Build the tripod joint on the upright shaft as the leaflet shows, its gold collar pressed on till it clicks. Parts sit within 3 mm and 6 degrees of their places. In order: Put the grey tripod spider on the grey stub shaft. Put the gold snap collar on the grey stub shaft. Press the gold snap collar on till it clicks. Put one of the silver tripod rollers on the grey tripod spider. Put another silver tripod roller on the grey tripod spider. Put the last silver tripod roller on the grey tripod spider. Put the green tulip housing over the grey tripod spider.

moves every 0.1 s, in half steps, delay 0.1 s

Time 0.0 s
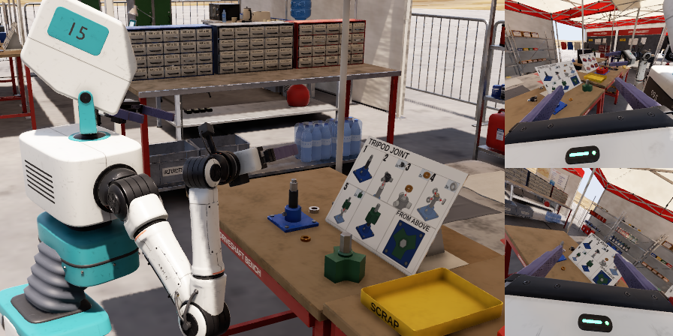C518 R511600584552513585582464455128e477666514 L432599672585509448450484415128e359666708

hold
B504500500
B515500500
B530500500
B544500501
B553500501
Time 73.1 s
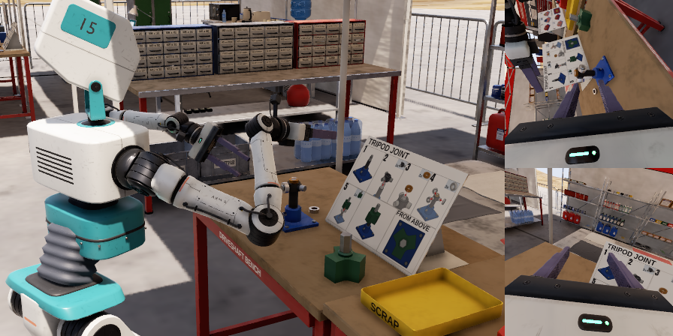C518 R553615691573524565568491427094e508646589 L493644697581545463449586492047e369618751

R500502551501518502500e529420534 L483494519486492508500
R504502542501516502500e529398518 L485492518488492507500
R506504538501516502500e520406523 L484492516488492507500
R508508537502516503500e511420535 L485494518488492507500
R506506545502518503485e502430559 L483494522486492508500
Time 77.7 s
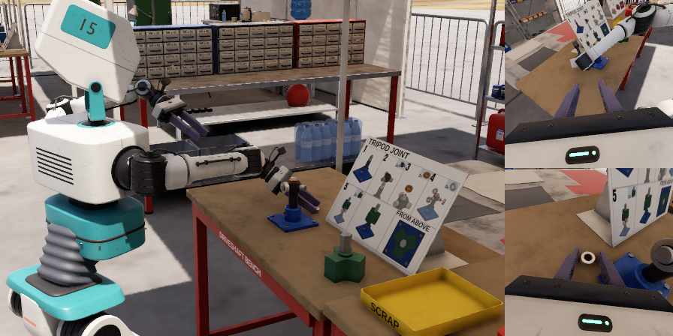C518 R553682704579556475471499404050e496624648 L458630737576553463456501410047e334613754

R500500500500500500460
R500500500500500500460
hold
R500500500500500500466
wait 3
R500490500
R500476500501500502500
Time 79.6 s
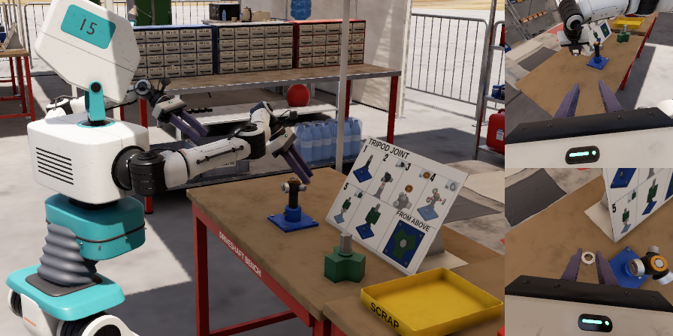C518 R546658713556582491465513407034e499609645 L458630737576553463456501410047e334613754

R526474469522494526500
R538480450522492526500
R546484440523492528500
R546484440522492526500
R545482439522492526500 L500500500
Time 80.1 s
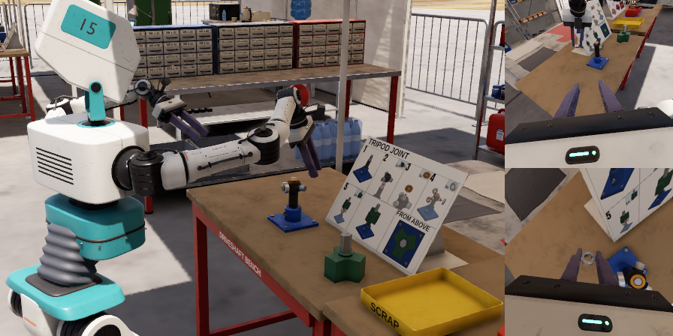C518 R555651702531594514465525410034e510608622 L458629736576553463456501410047e334613753

R542482438524492525500
R531490442524492525500
R513500448524494525500
R492510456524496525500
R475516461524498525500
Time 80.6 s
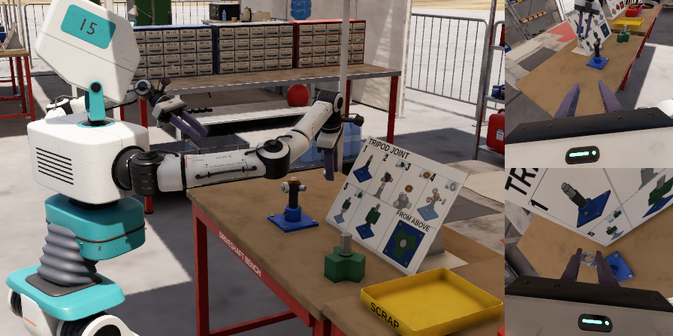C518 R562648688509593535465535413034e514611608 L458629736576553463456501410047e334613753

R466520462526498524500
R463520461526498524500
R463520461525496527500
R464520466525496527500
R464516475522498522500
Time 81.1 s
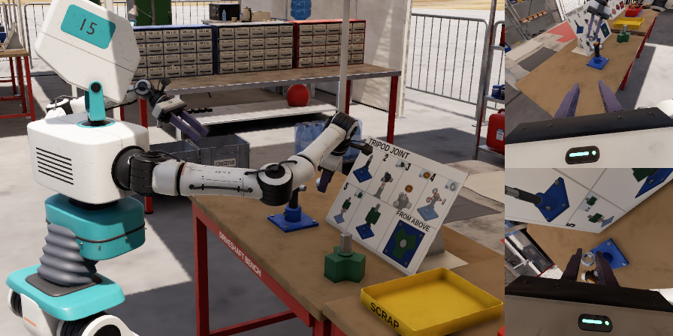C518 R554653677487582556457546422034e514621587 L458629736576553463456501410047e334613754

R465510484516500516500
R470506497508498509500
R478504506503498505500
R488502507
R495500503
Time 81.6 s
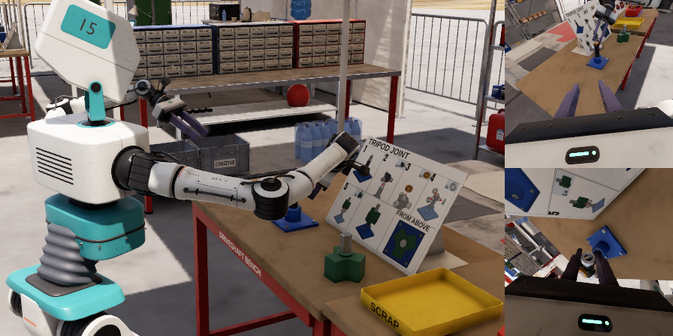C518 R546656674477572566452550428034e511624577 L458629736576553463456501410047e334613754

hold
hold
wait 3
R498500501
R497502502499502498500
R493504504
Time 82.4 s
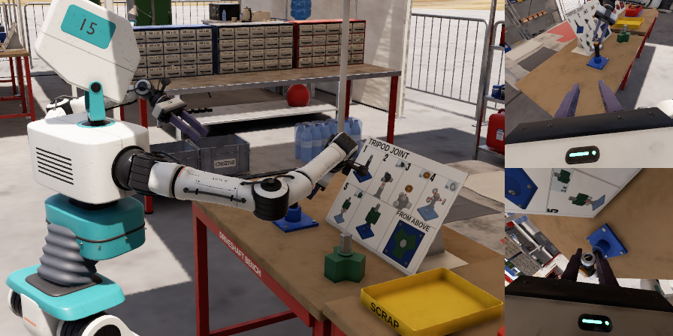C518 R545656675477572566452550428034e511624576 L458629736576553463456501410047e334613754

R491502505
R492500507
R491500508
R488500507
R490500506
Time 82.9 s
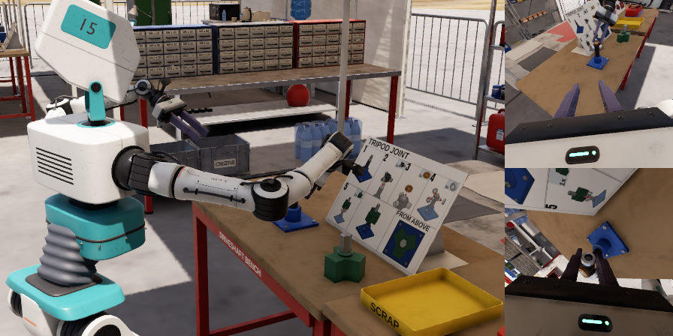C518 R543656676478572565451550428034e511625576 L458629736576553463456501410047e334613754

R491500505
R491500505
R491500505
hold
hold
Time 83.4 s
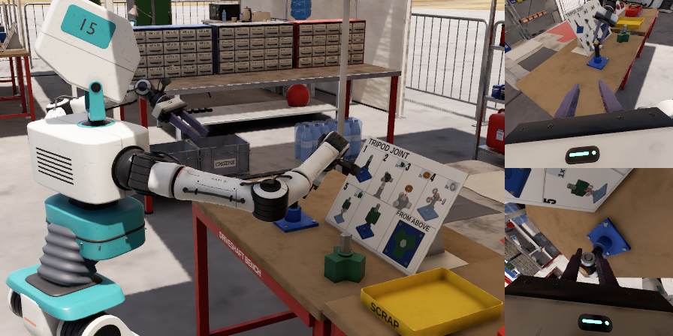C518 R541656678478572566451550428034e511625575 L458629736576553463456501410047e334613754

hold
R497500502500500500514
hold
hold
hold
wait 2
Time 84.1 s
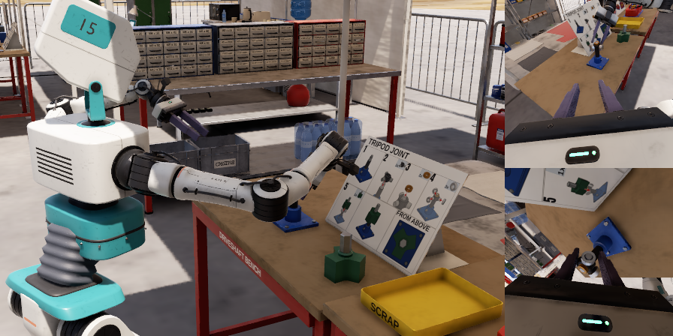C518 R540656678478572566451550428048e511625575 L458629736576553463456501410047e334613754

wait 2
R506496494
R511492487
R520482474
R528474460
R533466450501496495500
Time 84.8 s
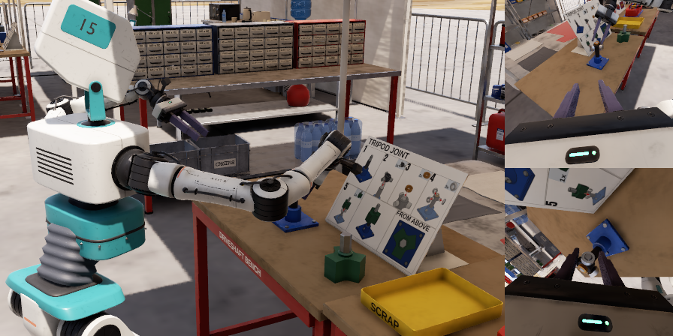C518 R543655675478572565451550428048e511624575 L458629736576553463456501410047e334613754

R532464444500492488500
R526466441498488480500
R521468441497484472500
R518472443497482467500
R518472443498482469500
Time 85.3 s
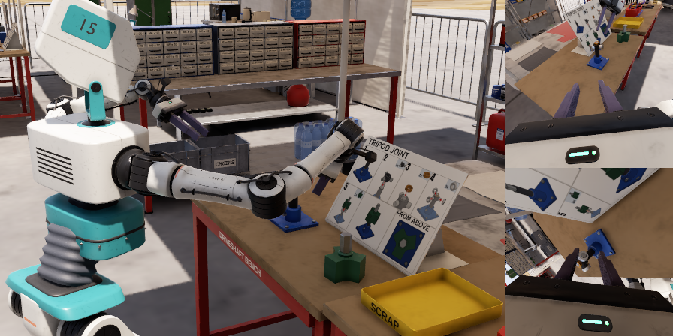C518 R551645658484576563468557424048e509619568 L458629736576553463456501410047e334613754

R517472441498482469500
R517472441497482467500
R516472444497482467500
R515472447498482469500
R515472454500482468500
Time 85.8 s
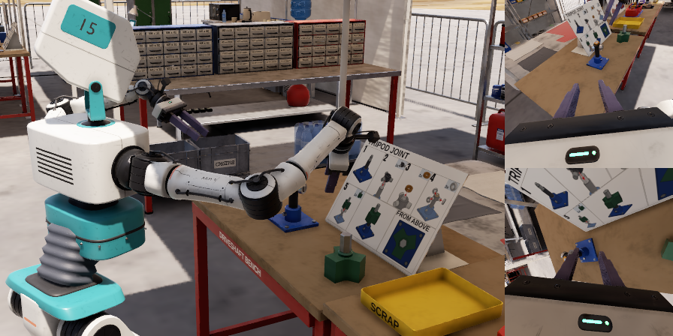C518 R555637643498580560500560420048e504616559 L458629736576553463456501410047e334613754

R512472458500482468500
R510474462500480468500
R511474463500480468503
R512472465500482468500
R510472466500482468500
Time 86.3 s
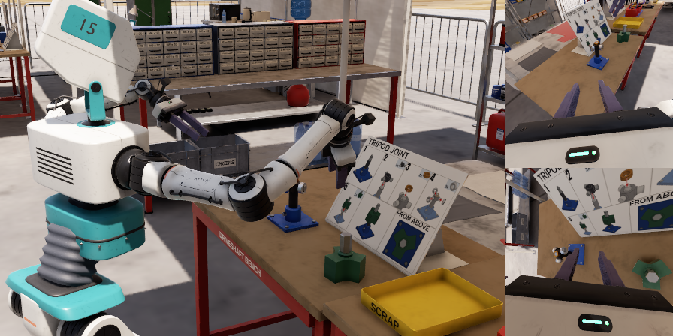C518 R558630632511579560530555422048e500614552 L458629736576553463456501410047e334613754

R509474464500482468500
R508478463500482468500
R504498456501482469500
R502522448498482469500e442494446
R498546438498482469500
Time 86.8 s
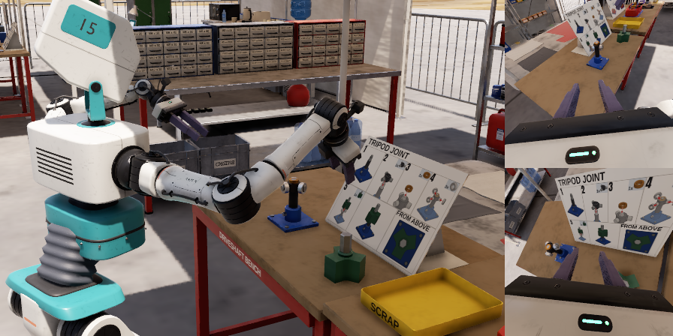C518 R561625622524574563557541429051e491612542 L458629737576553463456501410047e334613754

R495564433500480468500
R493572430500480468500
R492572431498480469500
R492572431498482469500e437534468
R493570432498482469500
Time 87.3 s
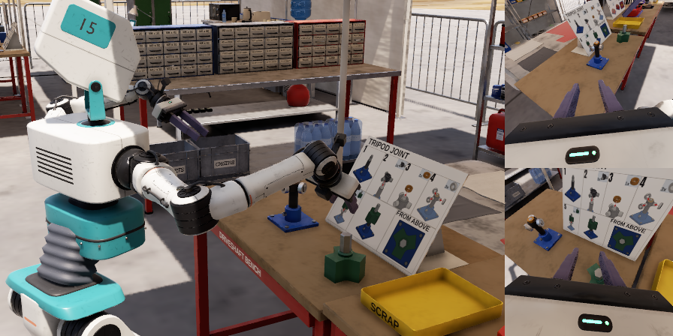C518 R559642604534566567579519441051e470613528 L458629736576553462456501410047e334613754

R493558441498484473500
R494546455497488479500
R496526474497492488500
R499510491
R501504497
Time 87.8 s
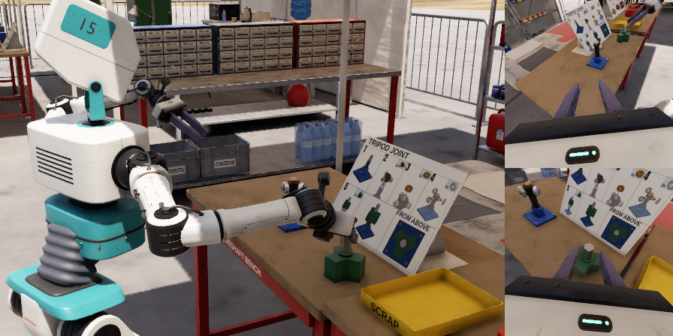C518 R558655590539558571588500452051e459622524 L458629736576553463456501410047e334613754

hold
hold
hold
hold
R502504508500500500497
R507512517
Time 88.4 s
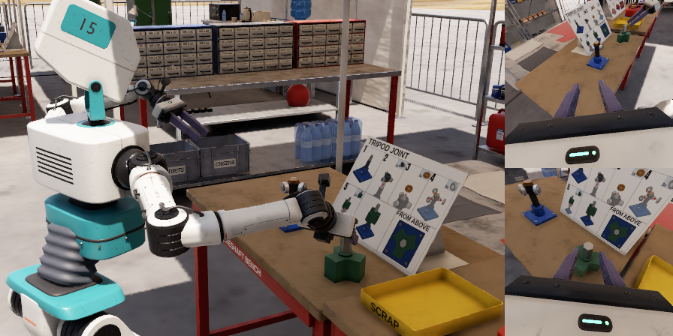C518 R558656591539559571588500452051e459622524 L458629736576553463456501410047e334613754

R512520525
R516524530
R515524533499502498494
R513522530
R507514517
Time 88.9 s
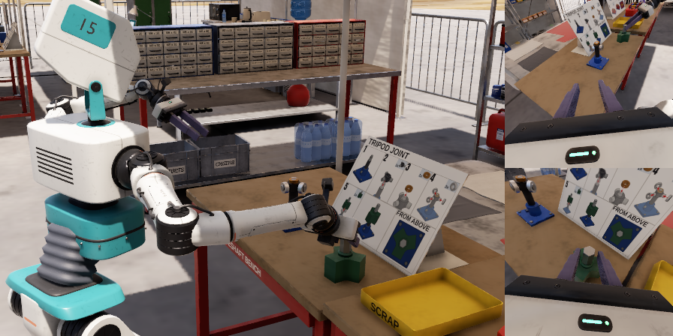C518 R561662598539559571587499452042e463622525 L458629736576553463456501410047e334613754

R503506505
R501502502
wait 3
R500500500500500500460
R500500500500500500460
R500500500500500500460
hold
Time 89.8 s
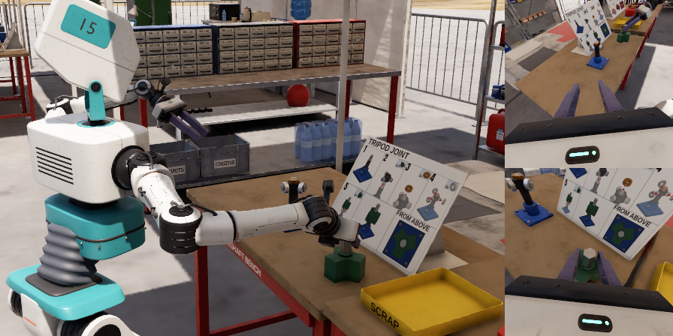C518 R562663600540559570587499451042e465622526 L458629736576553463456501410047e334613754

R500500500500500500460
hold
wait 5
R500488500
R500474500
R499448503e503494501
